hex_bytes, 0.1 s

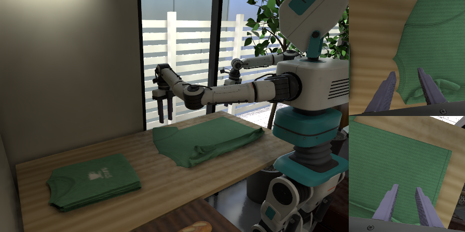R 348 479 1474, -10 99 10, 71 0 71, 40. L -43 471 1180, 4 100 -3, 71 0 70, 50. Base. Camera 658, 0 36 93, 100 0 0

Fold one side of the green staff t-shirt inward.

7DF811805800800800B0F7EF81081180280E8009BB800800800
